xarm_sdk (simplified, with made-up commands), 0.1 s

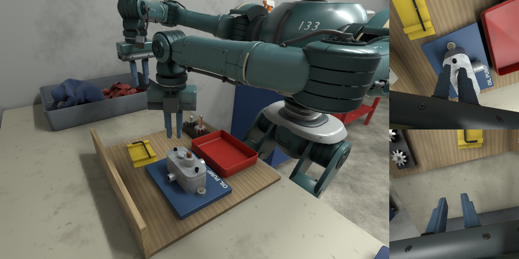R 432 -282 200, -1 0 -100, 100 1 -1, 24. L 449 -29 138, 0 1 -100, -82 57 0, 14. Base. Camera 667 398 432, -47 -72 -51, -84 54 1
right.set_servo_cartesian([431.7, -282.2, 200.1, -179.6, 0.2, 90.7])
right.set_gripper_position(182)
left.set_servo_cartesian([448.7, -28.7, 137.7, 179.9, 0.5, -124.7])
left.set_gripper_position(105)
base.move(0.0, 0.0, 0.0)

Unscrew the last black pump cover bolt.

right.set_servo_cartesian([431.7, -282.3, 200.1, -179.5, 0.2, 90.6])
left.set_servo_cartesian([447.8, -27.6, 109.7, 179.9, 0.5, -124.6])
base.move(0.2, -0.1, 0.0)
